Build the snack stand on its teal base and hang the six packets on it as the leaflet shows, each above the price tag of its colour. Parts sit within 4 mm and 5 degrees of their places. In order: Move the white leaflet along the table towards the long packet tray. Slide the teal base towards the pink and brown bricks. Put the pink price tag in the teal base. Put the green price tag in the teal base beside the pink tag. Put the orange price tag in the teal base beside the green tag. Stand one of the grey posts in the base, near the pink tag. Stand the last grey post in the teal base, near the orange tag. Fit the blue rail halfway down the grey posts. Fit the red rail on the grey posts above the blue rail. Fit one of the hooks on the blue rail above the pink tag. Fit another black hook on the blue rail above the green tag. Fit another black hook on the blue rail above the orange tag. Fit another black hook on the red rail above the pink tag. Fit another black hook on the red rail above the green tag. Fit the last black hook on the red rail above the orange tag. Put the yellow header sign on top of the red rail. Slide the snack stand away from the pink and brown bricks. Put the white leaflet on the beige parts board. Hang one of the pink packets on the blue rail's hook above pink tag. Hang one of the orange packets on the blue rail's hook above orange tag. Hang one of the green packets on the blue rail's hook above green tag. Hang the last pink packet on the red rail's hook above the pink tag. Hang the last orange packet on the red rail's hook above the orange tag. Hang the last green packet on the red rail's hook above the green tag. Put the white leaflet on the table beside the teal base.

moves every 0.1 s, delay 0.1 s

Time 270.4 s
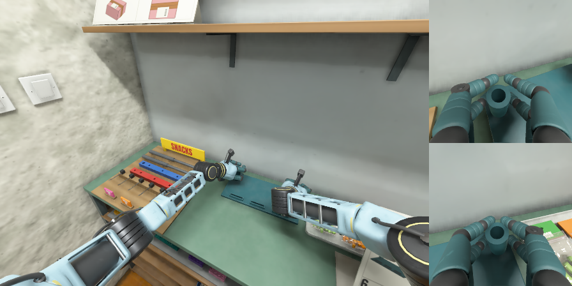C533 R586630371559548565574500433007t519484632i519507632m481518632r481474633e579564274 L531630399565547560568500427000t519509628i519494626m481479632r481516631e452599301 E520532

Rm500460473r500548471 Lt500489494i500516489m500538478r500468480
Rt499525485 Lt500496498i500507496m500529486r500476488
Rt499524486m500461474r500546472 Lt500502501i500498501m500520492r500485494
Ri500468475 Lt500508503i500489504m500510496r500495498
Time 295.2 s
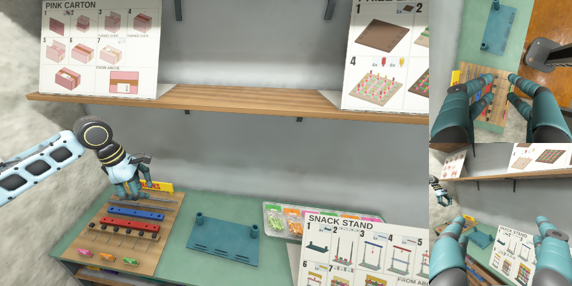C532 R617574259462505592592500538112t519434631i519566631m481566631r481434631e598530158 L448600340526596510505509401022t519519631i519481631m481481631r481519631e388566277 E520532

L478519499500501502500
L464532499499502504500
L453541498499503505500
L447547497498504506500
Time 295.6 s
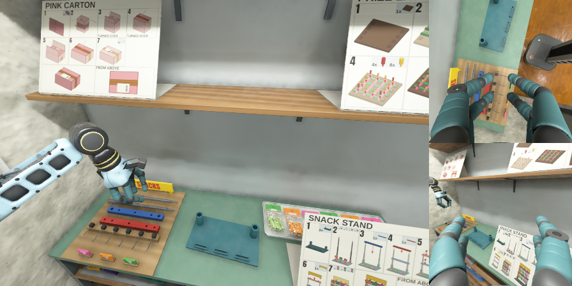C532 R616574259462505592592500539112t519434631i519566631m481566631r481434631e597530158 L441605340524597510503509400022t519519631i519481631m481481631r481519631e388575274 E520532

L444549497498504507500e500522475
L444550498499504507500e499513477
L444551498499504507500
L443551498499503507500
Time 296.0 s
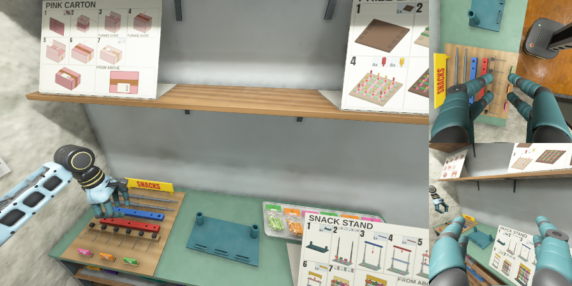C532 R617574259462505592592500539112t519434631i519566631m481566631r481434631e598530158 L422623340519598506497507400022t519519631i519481631m481480631r481519631e389585265 E520532

L443550498499504508500
L443550498499504508500
L443550498499504508500
R500500500 L444550498499504507500
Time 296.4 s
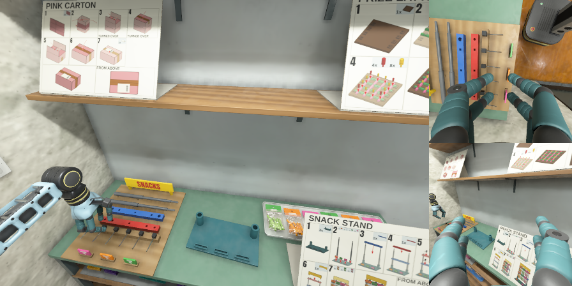C532 R617574259462505592592500539112t519434631i519566631m481566631r481434631e598530158 L402642339512599504492505400022t519519631i519481631m481480631r481519631e389587261 E520532

L444550498499504507500
L447550498500504507500
L452548499500503507500
L467542499
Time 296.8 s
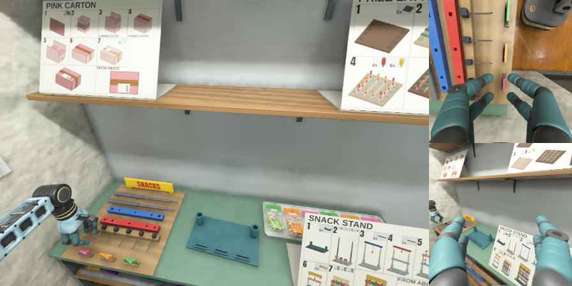C532 R617574259462505592592500539112t519434631i519566631m481566631r481434631e598530158 L382660338505600501487502401023t519519631i519481631m481480631r481519631e391589264 E520532

L482534500500501504500
L493521499
hold
L499502499
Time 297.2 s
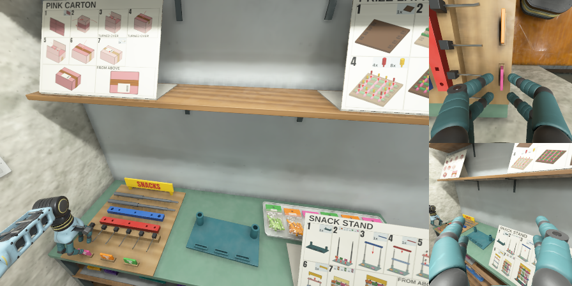C532 R617574259462505592592500538112t519434631i519566631m481566631r481434631e598530158 L373673338501600501485501401023t519519631i519481631m481480631r481519631e395593269 E520532

hold
hold
hold
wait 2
L500499500
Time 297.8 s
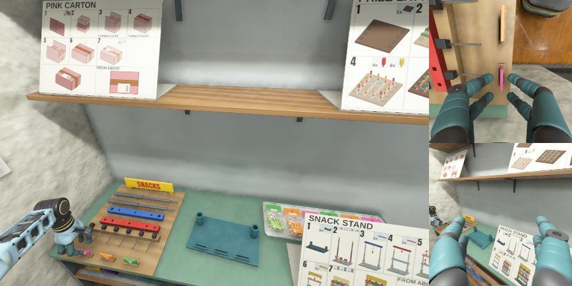C532 R617574259462505592592500538112t519434631i519566631m481566631r481434631e598530158 L373674338500600501485501401023t519519631i519481631m481480631r481519631e395593269 E520532

hold
L499500500
R500500499
L500500500
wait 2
L500507499
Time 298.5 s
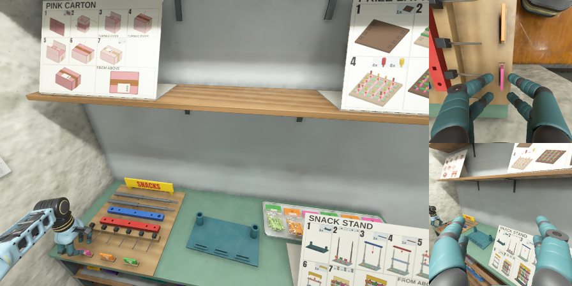C532 R616574259462505592592500538112t519434631i519566631m481566631r481434631e598530158 L373674338500600501485501401023t519519631i519481631m481480631r481519631e395593269 E520532

L500516499500500499500
L501521499
L501521499
L501514499
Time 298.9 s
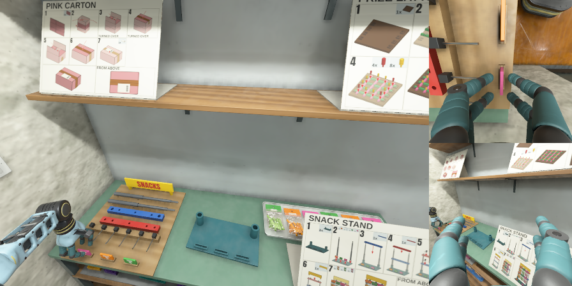C532 R616574259462505592592500538112t519434631i519566631m481566631r481434631e598530158 L373679338501600501485501401023t519519631i519481631m481480631r481519631e397595272 E520532

hold
hold
hold
L500499499500501500500t500495500i500505500m500506500r500495500
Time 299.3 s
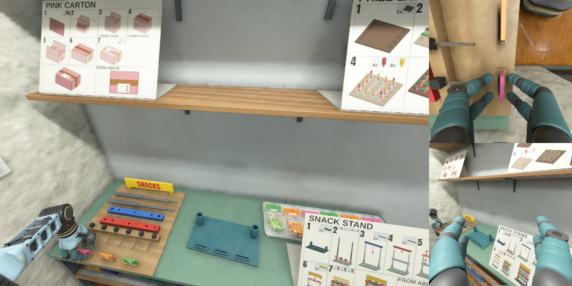C532 R616574259462505592592500538112t519434631i519566631m481566631r481434631e598530158 L373682338501600501485501401023t519519631i519481631m481480631r481519631e399596273 E520532

hold
Li500506500r500494500
Lt500495500i500506500m500506500r500494500
Lt500495500i500505500m500506500r500495500
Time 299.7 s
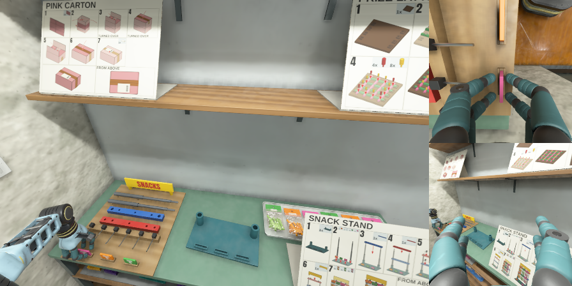C532 R616574259462505592592500538112t519434631i519566631m481566631r481434631e598530158 L373682338501600501484501401014t519515631i519485631m481485631r481515631e399596273 E520532

Li500506500m500506500r500494500
Lt500495500i500506500m500506500r500494500
Lt500495500i500506500m500503500r500497500
L500500500t500497499i500505498m500506498r500494498
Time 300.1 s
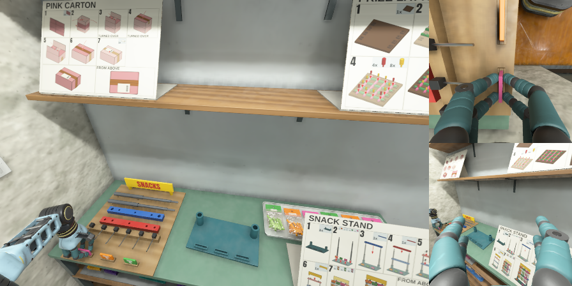C532 R616574259462505592592500538112t519434631i519566631m481566631r481434631e598530158 L373682338501600501484501401004t519510631i519490632m481490632r481510632e399596273 E520532

Lt500492495i500514492m500515492r500485492
Lt500487492i500522486m500523486r500477486
Lt500485492i500524486m500524486r500476486
Lt500486493i500522487
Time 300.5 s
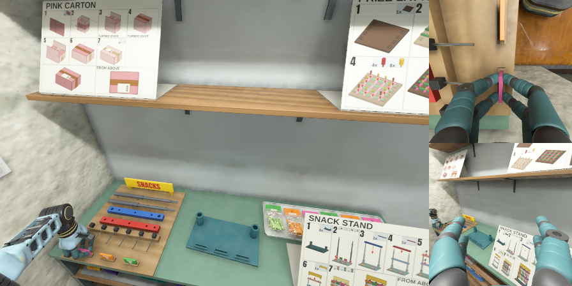C532 R616574259462505592592500538112t519434631i519566631m481566631r481434631e598530158 L373682338501600501484501401001t519509630i519492631m481492631r481509631e399596273 E520532

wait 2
L500493499
L500485499
L501474499
L505467499
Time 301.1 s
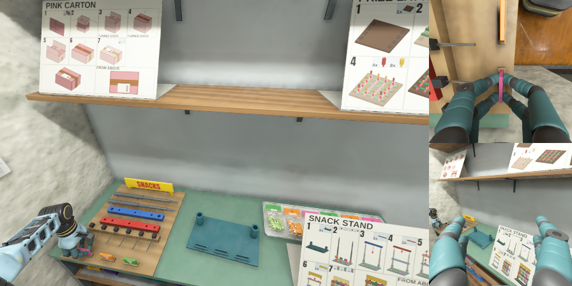C532 R616574259462505592592500538112t519434631i519566631m481566631r481434631e598530158 L373680338501600501484501401000t519509630i519492631m481492631r481509631e398596272 E520532

L522467499
L542474498
L558484497e493495486
L566493497500501499500
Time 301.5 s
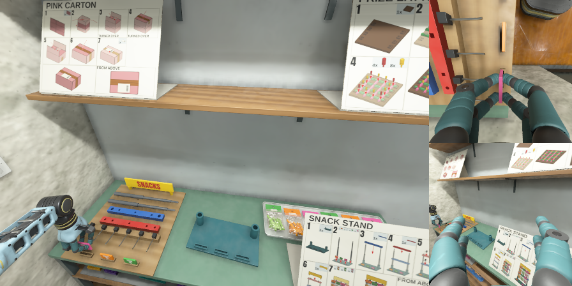C532 R617574259462505592592499539112t519434631i519566631m481566631r481434631e598530158 L380669338500600501484501401000t519509630i519492631m481492631r481509631e393591266 E520532

L570498497
L571499498500501499500
L571499498500501499500
L571499498499501499500
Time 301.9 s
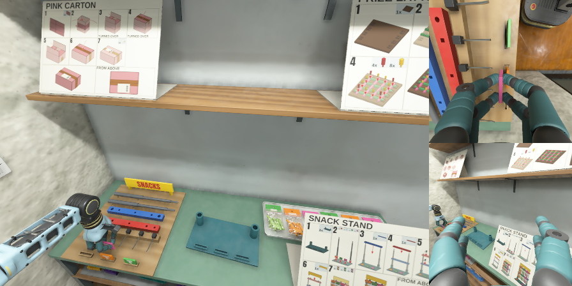C532 R616574259462505592592500538112t519434631i519566631m481566631r481434631e598530158 L404668338500600501483501401000t519509630i519492631m481492631r481509631e393593264 E520532

L572499497
L571499498500501499500
L571499498500502499500
L571499498
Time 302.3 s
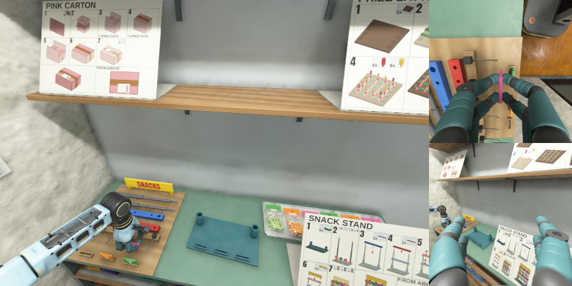C532 R616574259462505592592500538112t519434631i519566631m481566631r481434631e598530158 L429667337500600500482500402000t519509630i519492631m481492631r481509631e399599268 E520532

L570499498
L570499498500501499500
L570499498
L570499498
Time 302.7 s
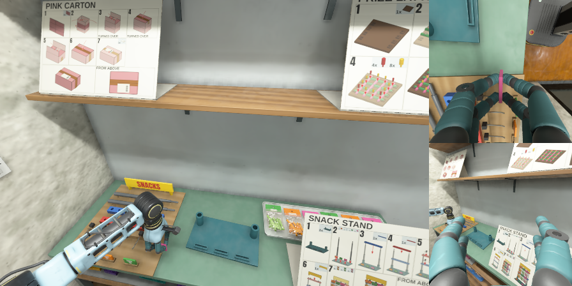C532 R616575259462505592592500538112t519434631i519566631m481566631r481434631e598530158 L455667337500600500480500402000t519509630i519492631m481492631r481509631e411607275 E520532

L570499498501501499500
L569498497501502499500
L569498497
L569498497
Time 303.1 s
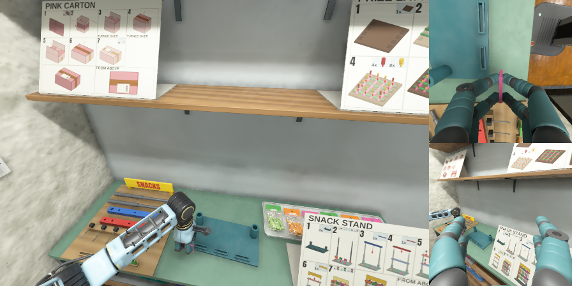C532 R616575259462505592592500538112t519434631i519566631m481566631r481434631e597530158 L480667336500600500479500402000t519509630i519492631m481492631r481509631e427613281 E520532

L569499497500501499500
L569499497
L568499498500502499500
L566500497
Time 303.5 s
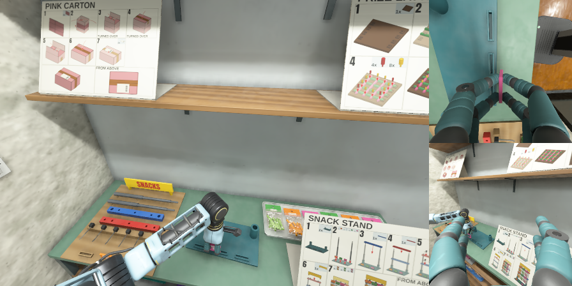C532 R616575259462505592592500538112t519434631i519566631m481566631r481434631e597530158 L506667336500600500478500403000t519509630i519492631m481492631r481509631e447614287 E520532

L555508498500501497500
L541517498500501495500
L522524499499500493500
L508524500499500492500
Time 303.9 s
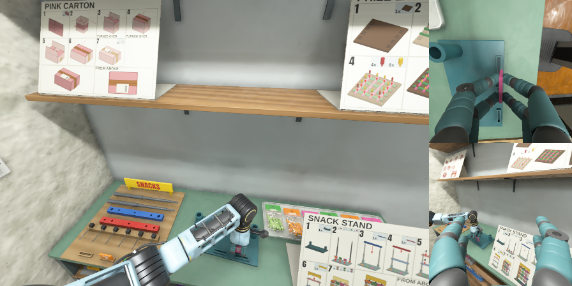C532 R616575259462505592592500538112t519434631i519566631m481566631r481434631e597530158 L527670336502600499476499403000t519509630i519492631m481492631r481509631e465610289 E520532

L499517500
hold
hold
hold
